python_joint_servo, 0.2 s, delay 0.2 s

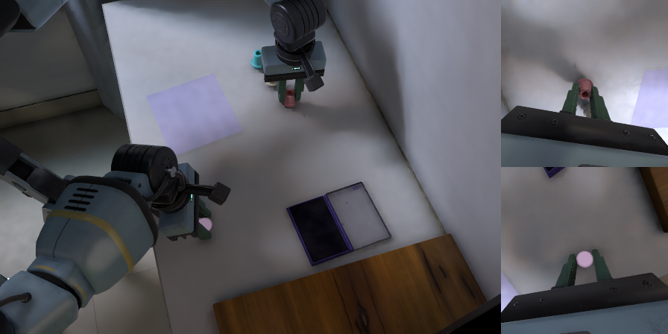R joints 120 -10 -107 85 63 -68 72, 469 161 17, 27 15 -95, 51 -86 0, 30. L joints -25 109 35 100 93 -58 -29, 479 479 28, 0 0 -100, -81 -59 0, 21. Torso joints 184. Camera 705 -94 809, -24 43 -87, 88 48 -1
right.servo_j([2.090, -0.173, -1.862, 1.482, 1.098, -1.193, 1.261])
right.gripper.move(0.030)
left.servo_j([-0.435, 1.905, 0.606, 1.752, 1.623, -1.011, -0.510])
left.gripper.move(0.021)
torso.move(0.184)

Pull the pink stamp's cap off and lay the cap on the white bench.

right.servo_j([2.084, -0.173, -1.865, 1.477, 1.094, -1.189, 1.260])
right.gripper.move(0.022)
left.servo_j([-0.437, 1.905, 0.606, 1.750, 1.623, -1.009, -0.512])
left.gripper.move(0.015)
